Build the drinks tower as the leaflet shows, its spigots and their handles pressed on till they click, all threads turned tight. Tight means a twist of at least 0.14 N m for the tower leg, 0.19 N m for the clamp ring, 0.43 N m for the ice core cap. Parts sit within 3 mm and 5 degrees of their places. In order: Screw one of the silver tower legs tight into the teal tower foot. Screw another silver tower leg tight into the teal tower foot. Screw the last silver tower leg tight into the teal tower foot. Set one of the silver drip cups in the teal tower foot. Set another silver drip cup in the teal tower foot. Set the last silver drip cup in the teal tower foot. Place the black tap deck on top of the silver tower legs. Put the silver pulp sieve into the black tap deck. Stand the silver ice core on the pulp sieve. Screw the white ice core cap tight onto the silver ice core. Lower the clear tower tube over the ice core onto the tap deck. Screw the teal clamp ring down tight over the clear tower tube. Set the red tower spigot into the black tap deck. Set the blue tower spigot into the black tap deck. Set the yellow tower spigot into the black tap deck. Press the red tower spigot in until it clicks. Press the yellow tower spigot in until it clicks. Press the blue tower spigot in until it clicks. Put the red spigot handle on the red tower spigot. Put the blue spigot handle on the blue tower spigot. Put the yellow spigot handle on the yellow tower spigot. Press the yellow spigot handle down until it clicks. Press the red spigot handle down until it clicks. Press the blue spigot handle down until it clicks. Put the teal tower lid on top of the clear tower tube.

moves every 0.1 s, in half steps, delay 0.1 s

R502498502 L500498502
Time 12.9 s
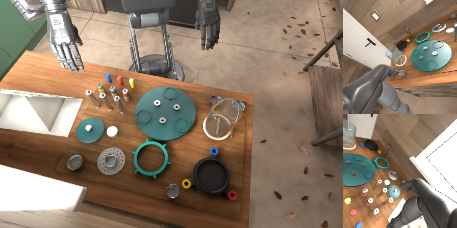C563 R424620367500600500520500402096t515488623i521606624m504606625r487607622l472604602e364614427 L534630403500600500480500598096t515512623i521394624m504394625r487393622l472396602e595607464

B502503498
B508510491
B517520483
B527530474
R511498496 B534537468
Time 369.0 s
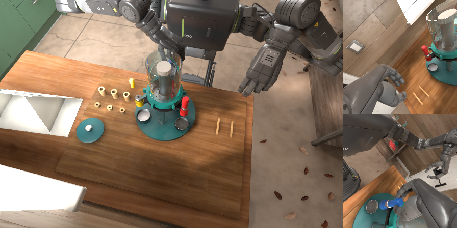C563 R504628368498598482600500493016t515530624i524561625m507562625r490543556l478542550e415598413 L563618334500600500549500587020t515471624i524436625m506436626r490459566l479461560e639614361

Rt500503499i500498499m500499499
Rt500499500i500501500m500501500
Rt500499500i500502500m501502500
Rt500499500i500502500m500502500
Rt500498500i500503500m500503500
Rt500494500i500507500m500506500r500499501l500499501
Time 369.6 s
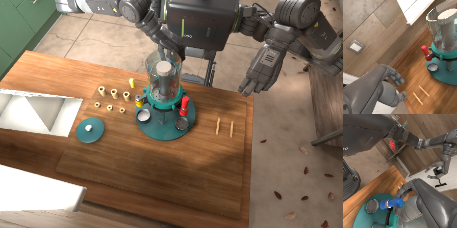C563 R504629368498598482600500493020t515528624i524563626m507564625r490543556l478542550e415598413 L563618334500600500549500587020t515471624i524436625m506436626r490459566l479461560e639614361

Rt500491500i500511500m500509500r500499502l501497503
Rt500494500r500498506l500499504
Rr500499504l501498504
Ri500501500r500499507l501499505
Rr500499505
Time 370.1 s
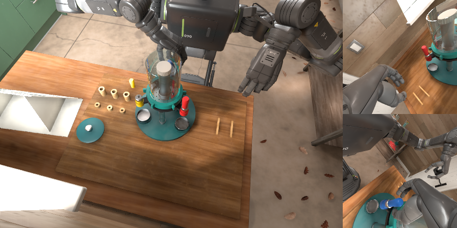C563 R504629368498598482600500493038t515520624i524574625m507573625r490541560l478540554e415598413 L563618334500600500549500587020t515471624i524436625m506436626r490459566l479461560e639614361

Rr500499503l500501503
Rr500500502l500500502
Rr500500501
R499496504
R499490504
R501466508e503484507
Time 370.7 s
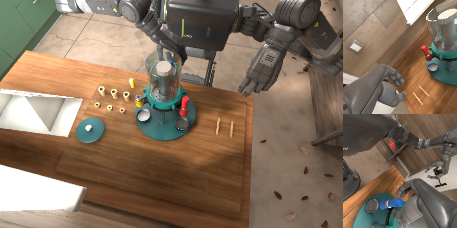C563 R504629368498598482600500493039t515520624i524574625m507573625r490540566l479539559e415598413 L563618334500600500549500587020t515471624i524436625m506436626r490459566l479461560e639614361

R498442514e506474511
R487432520
R470444523500502500500
R443482523504512499500
R423518524506520499500
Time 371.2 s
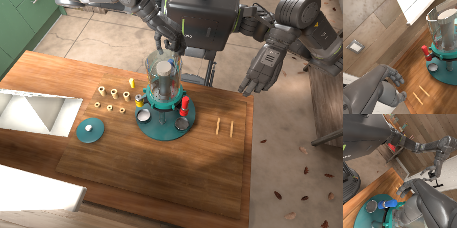C563 R501617371498598482600500492039t515520624i524574625m507573625r490540566l479539559e415594416 L563618334500600500549500587020t515471624i524436625m506436626r490459566l479461560e639614361

R411550524508528499500
R411562522509530497500e456556584
R414570520509532497500
R418572521509530497500
R420578519509530497500
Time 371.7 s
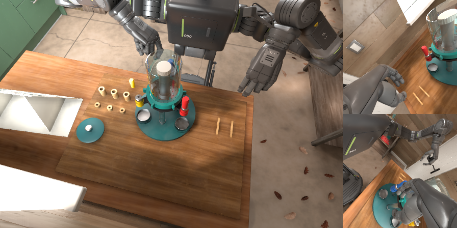C563 R481628376497599488596499471039t515520624i524574625m507573625r490540566l479539559e404606434 L563618334500600500549500587020t515471624i524436625m506436626r490459566l479461560e639614361

R424582518509530497500
R429586515507532497500
R435588514507532497500
R449592512507530497500
R466590509507526497500
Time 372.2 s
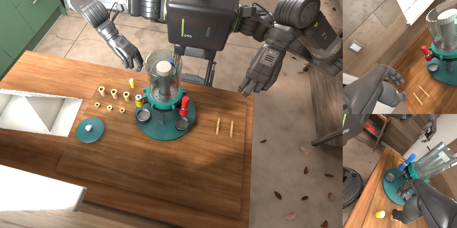C563 R463649379498600496585499447039t515520624i524574625m507573625r490540566l479539559e400622453 L563618334500600500549500587020t515471624i524436625m506436626r490459566l479461560e639614361

R481576505505522497500
R491554503502516498500
R500528502
R502510502
R502498502500500500500
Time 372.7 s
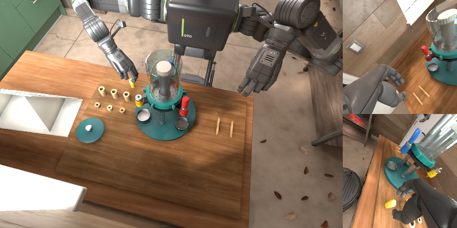C563 R457665381500600500575500434039t515520624i524574625m507573625r490540566l479539559e401627462 L563618334500600500549500587020t515471624i524436625m506436626r490459566l479461560e639614361

hold
hold
R502518500t500505500i500495500m500495500
R502538500
R504546501t500505500i500494500m500495500
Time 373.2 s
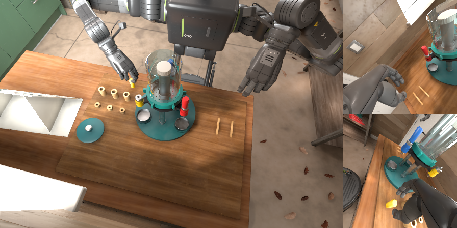C563 R458668381500600500575500434034t515522624i524571626m507571625r490540566l479539559e401627462 L563618334500600500549500587020t515471624i524436625m506436626r490459566l479461560e639614361

R502538500t500504500i500494500m500495500
R502522502t500504500i500494500m500495500
Rt500504500i500494500m500495500
Rt500504500i500494500m500495500
Rt500504500i500494500m500495500
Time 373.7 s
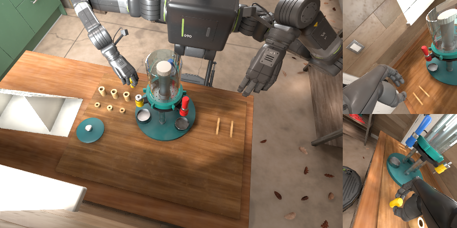C563 R458674381500600500575500434019t515528624i524562626m507563625r490540566l479539559e401628463 L563618334500600500549500587020t515471624i524436625m506436626r490459566l479461560e639614361

Rt500499500i500499500m500495500
Rt501505499i499497499m500499499
Rt501511497i499496498m499498498r500500497l500501498
R502480498500502500500t501512497l501500497
R503448494500506500500t501510497i499495498r500500497l501501497
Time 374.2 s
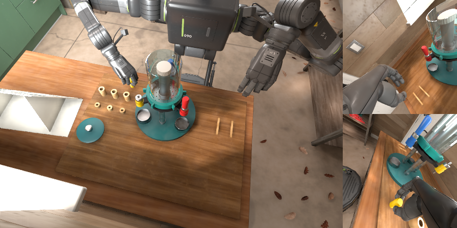C563 R458674381500600500575500434016t515529624i524560626m506561625r490540564l478539558e401628463 L563618334500600500549500587020t515471624i524436625m506436626r490459566l479461560e639614361

R509416479500510502500t501510498i499494499m500495499r500500497l501501497
R517398460500514502500i499493498r500500497
R524394441502518500500m500495498r500500497l500500498e494450416 Le500500498
R528396428502518500500t501510497r500500497l500500498
R529400422502518502500t501511497l500500498
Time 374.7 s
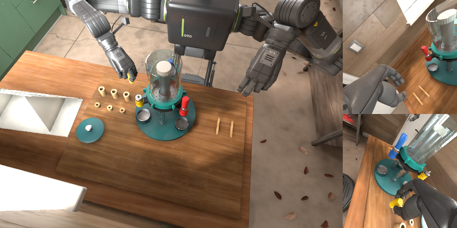C563 R460656374500600500569500428016t515530625i524560626m506561625r490540560l479540555e400623453 L563618334500600500549500587020t515471624i524436625m506436626r490459566l479461560e639614361

R531404422500518502500r500501497l500501498
R531404422500520500500t501512497l500501498
R529404422500518500500
R529404420500518500500m500495498r499501499l500501499e540430417
R531408420500518502500t501513496i498493498e547430423
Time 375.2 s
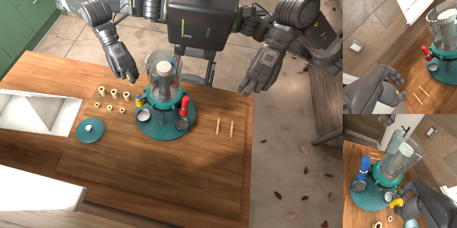C563 R468630353500600502556502417016t515530624i524560626m506561625r490541557l478541551e405607430 L563618334500600500549500587020t515471624i524436625m506436626r490459566l479461560e639614361

R530426426500516502500t501514496r500502499e548440431
R527458434500514500500e540464442
R518496450498510500500m500494498e524484463
R508526473498508500500
R501532492
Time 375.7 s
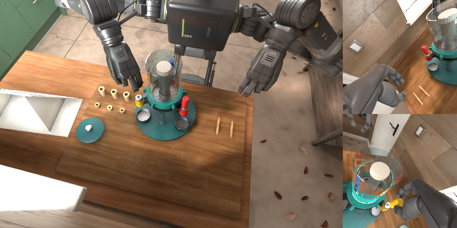C563 R475619337500600503546502411015t514530624i524560626m506561625r490543556l478542551e415595414 L563618333500600500549500587020t515471624i524436625m506436626r490459566l479461560e639614361

R500520502
hold
R502500502500502500500
hold
R500498502
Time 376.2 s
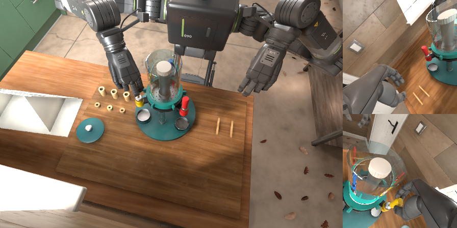C563 R475624336500600502544502410015t514530624i524560626m506561625r490543556l478542551e415596414 L563618334500600500549500587020t515471624i524436625m506436626r490459566l479461560e639614361

R500498502
R499502504500500498500
R501506504501500496500
R501510504501500496500
R502510502
R502510502
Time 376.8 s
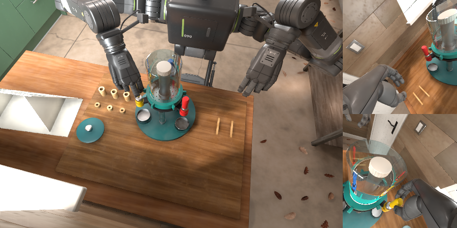C563 R475625336501600503544502410015t514530624i524560626m506561625r490543556l478542551e414597414 L563618334500600500549500587020t515471624i524436625m506436626r490459566l479461560e639614361

R500510502
R500510502
R500510502
R500506502
hold
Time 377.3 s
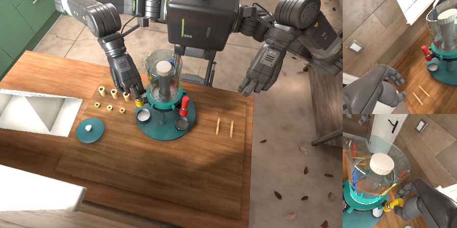C563 R475628336502600503544502410015t514530624i524560626m506561625r490543556l478542551e414599414 L563618334500600500549500587020t515471624i524436625m506436626r490459566l479461560e639614361

hold
Rt502510497i499494498m500495498 L474498498500506500500t500499500i500502500m500503500
Rt501504499i500498499m500498499 L444496495500512500500t500496500i500505500m500506500
Rt500499500i500501500m500501500 L414496492500518500500i500505500
R500496502 L400494492500520500500t500496500i500505500m500505500
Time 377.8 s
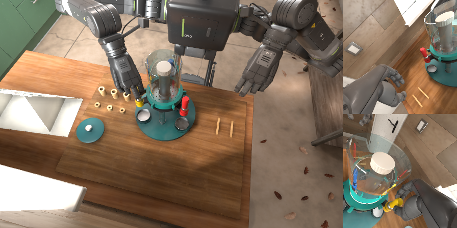C563 R475628336502600503544502410016t515530624i524560626m506561625r490543556l478542551e414599414 L558618333500600500552500585016t515470624i524438625m506439626r490459566l479461560e636614359

R499480504498500500500t500499500i500502500m500502500 L392494490500522500500t500496500i500504500
R499464506496500501500t500498500i500503500m500503500 L392494490498524500500t500496500
R499458508495500503500t500495500i500506500m500506500r500499501l500500501 L392494490498524502500t500497499i499502499m500502499l500500499e415486474
R499466508495500503500t500494500i499508500m500506500r500498504l500498504 L396496491498522502500t501489496i499506498m500506497r500500498l500500498
R501478504t500497500i500505500l500499503 L406502491500520502500t500499500i500499500m501500500r500501500l500499500
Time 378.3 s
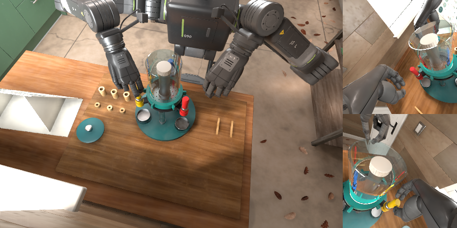C563 R475624337501600501544501410024t515526624i524565626m506566625r490543556l478542551e414597415 L533617329501600500567499574004t515463624i524444625m506444626r490459566l479461560e616611350

Rr500499506l501498505 L422510493500518502500i501498501m500498501
Rr500499505l500500503 L452520496500512500500t499504502r500500501l500500501
Rr500499504l500500503 L480526499500506502500
Rl500500502 L498520502500502502500
Rr500500502
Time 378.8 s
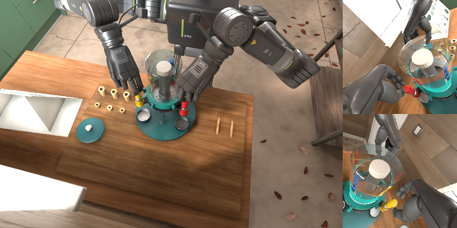C563 R474621337500600500544500410031t514523624i524570626m506570625r490540564l478540557e414596415 L516620327501600500576499565003t515462624i524443626m506444625r490460566l479461560e603611347

R502498502l501499502
hold
hold
hold
hold
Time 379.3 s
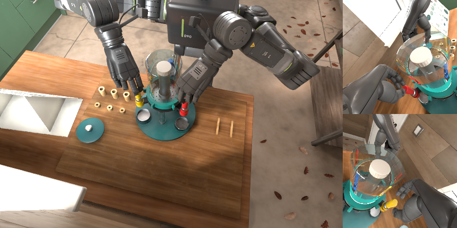C563 R474621337500600500544500410031t514523624i524570626m506570625r490540566l479539559e414597415 L516621327500600500576500565004t515462624i524443626m506444625r490460566l479461560e603613346

R504498501 L504498503
hold
hold
R504496503
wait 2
Rt501505500i500493500m500495500 L504496503t500495500i500506500m500505500
hold
R502498502t500505500i499493500m500495500 Lt500495500m500505500
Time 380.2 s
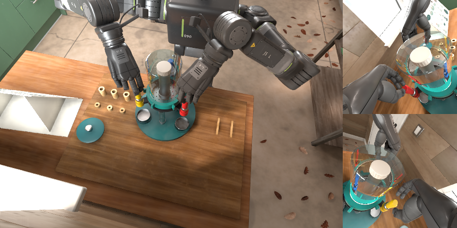C563 R475621337500600500544500410029t515524624i524568626m506569625r490540566l479539559e414596415 L517621327500600500576500565002t515462624i524444626m506445626r490460566l479461560e604613346

Rt500505500i499493500m500495500 Lt501493498i498505498m500504498l500500499
R502500502t500504500i500493500m500495500 L502500502t502484494i497509497m499508496r500500497l500500497
R502504502t500504500i500493499m500495500 L502504502t502482492i497509496m499509495l501500497
R502508502t500505500i500493499m500495500 L502508502t501492497i499505498m500504498r500500497l501499497
R502510502t500505500i500494500m500495500 L502510500t501498499i500502499m501501499r500500497l501499497
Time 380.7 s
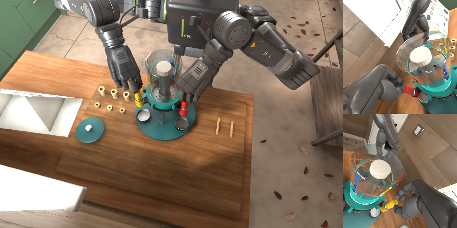C563 R475622337500600500544500410011t515532624i524556626m506560625r490540566l479539559e414597415 L517622328500600500576500565000t515456624i523450626m505450625r490460564l479461557e604613346

R502510500t500505500i500496500m500495500 L502510500
R502510500t500505500m500494500 L504512501r500499498l500500498
R502514502t500505500m500495500e500500500 L504514503t500496499r499499499
R502518502t500505500 L502518500500500498500t500497499m499501500
R500522502t500506498i500499499m500498499 L502524500i500501500l500500501
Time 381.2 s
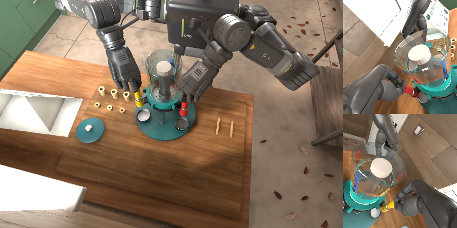C563 R475623337501600499544499410000t515539625i523549625m506551625r490540566l479539559e414597415 L517623328499600500576501565000t515458624i524450625m507449625r490459560l479460554e605614346

R500528500t501507497m500498499r500500497l500500497 L502528498t501493498i499503499m500503499r500500501
R500532502t500505498 L502532500t501492498
R499536504t501507498i499495499m500497499r500500497 L504536501r500500501l500500501
R499540504t501508498r499501498l500501499 L504540501
R498500498500500500500 L498500498500500500500r500500501
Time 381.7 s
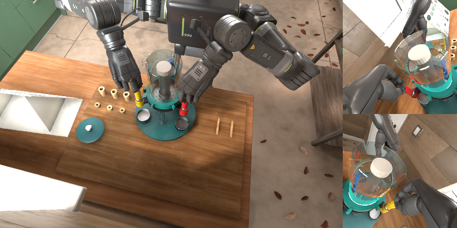C563 R475623337501600497543497410000t515540624i524549625m507550625r491540563l479539557e413598416 L517624328497600499576503565000t515458624i524451625m507450625r490459561l478460555e605615346

R498500498502500500500 Ll501500501
Rm499498499
Lt501492497
Rr500500501
hold
Li499502499m499502499
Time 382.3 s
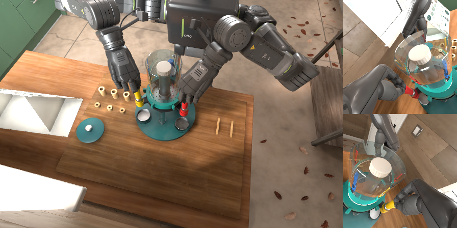C563 R475623336502600497543497410000t515540625i524548625m506549625r490541562l478540556e413598416 L516623327497600499576503565000t515459624i524451625m507450625r490459562l479460556e605615346

Rt500503498i500501500m500502500r500500501l501499501 Lt501498499i500498500m500497500r500500501l500500501
Rt500497500i500508501m500508501r500500502l500500502 Lt500506500i501491501m500490501r500500502l500500502
R502502500t500493500i501514502m500511501l500500502 Lt500512500i500486500m500487500r500501503l500501503
Rt500493500i501514500m500509500r500500502l500500502 Li500486500m500489500r500500502
Rt500495500i501512500r500500502 L502500500m500492500r500500502
Rt500497500i499503499 Li500497500m500497500r500500501
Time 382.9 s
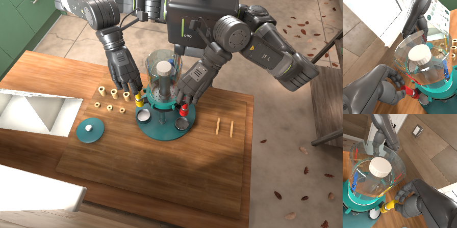C563 R474624336502600497543497410009t515535624i524559626m506559625r490541565l478540558e413598416 L516624327498600499576503565014t515468624i524438625m506438625r490460565l479461559e605615346

Rt500497500
Ri499498500 Lm500501500
R502494502 L502496502
R502490502 L504488503500502500500
R503486505502500500500t500501500 L507466505498510498500
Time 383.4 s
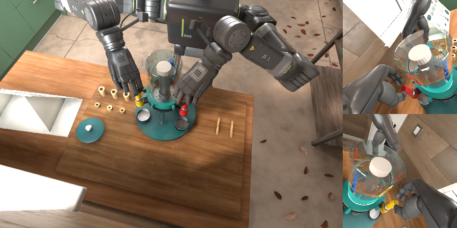C563 R475624336501600497543497410015t515532624i523562625m506561625r490541566l478540559e413598416 L516624327498600499576503565020t515470624i524435625m506436625r490460566l479461559e605615346

R503486507506500503500 L518446513496520497500
R503490507 L545446532495536495500
L572464554493548495500
L581484576491558494500
L564498594491560494500
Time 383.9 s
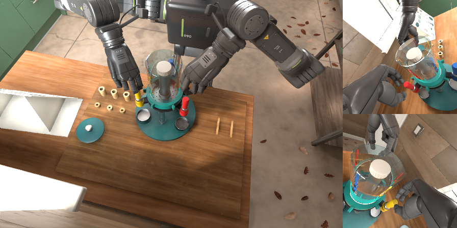C563 R474622337500600500543500410014t515532624i523561625m506561625r490541566l478540559e414596415 L523614333500600496588502548020t515471624i524435625m506436625r490460566l479461559e609612348

L524504611489564494500e518512503
L484504623488566496500e481502495
L449504625488568498500e445498487
L430506616488566498500e417496484
L421506597490556500500e409494487
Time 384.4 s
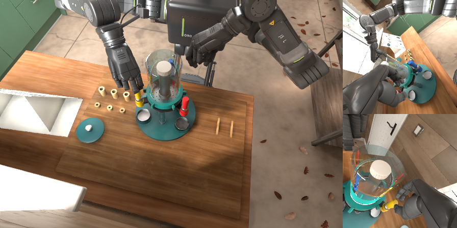C563 R475622337500600500543500410014t515532624i523561625m506561625r490541566l478540559e414596415 L527615358498599486600501497020t515471624i524435625m506436625r490460566l479461559e611614348

L420506570494542501500
R502498502 L425512526498524502500
L433514491
L457526481
L478528488
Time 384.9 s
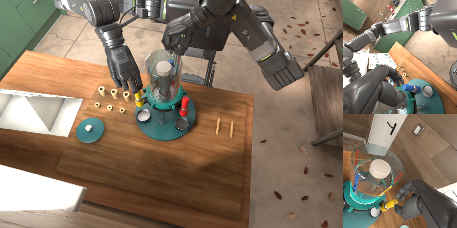C563 R474622337500600500543500410014t515532624i523561625m506561625r490541566l478540559e414596415 L507617370494598481594500466020t515471624i524435625m506436625r490460566l479461559e591613345

L494520497
L502506500
hold
hold
Rt500499500i500501500 Li500499500
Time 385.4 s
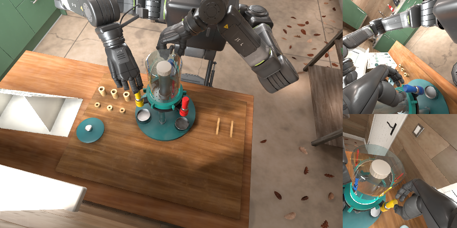C563 R475621337500600500543500410014t515532624i523561625m506561625r490541566l478540559e414596415 L504621368493598482594500467020t515471624i524435625m506436625r490460566l479461559e590616345

Rt500504500i500496500m500496500 Lt500495500i500504500m500504500
L504500501
R502500502m500496500 L504502501t500495500m500504500
R502506502t500504500i500496500m500496500 L504506503t500496500i500504500m500504500
R502510502i500496500m500496500 L502508502t500496500i500504500m500504500
R504510501t500503500i500496500m500496500 L502510502t500496500i500504500m500505500
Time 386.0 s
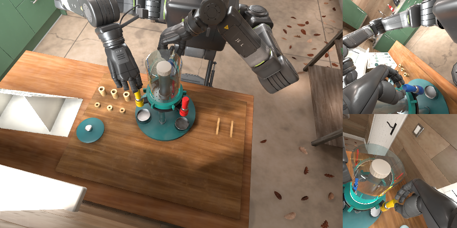C563 R474622337500600500543500410005t515537624i523557625m506556625r490541566l478540559e414597415 L504622368493598482594500467009t515465624i524440625m506441625r490460566l479461559e590617345

R504510501t500504500i500495500m500496500 L502510500t500496500i500504500m500505500
R504510503 L504510501t500496500i500504500m500505500
R504516503i500499500m501500500 L504514501t500495500m500504500
R504520503t500507498i500497499m500497499r500500499 L504518501t501494497i499501499m500502498r500500499l500500499
R504526503t501516494i498492497m499492496r500500497l501500498 L502520500m500500499r500500498
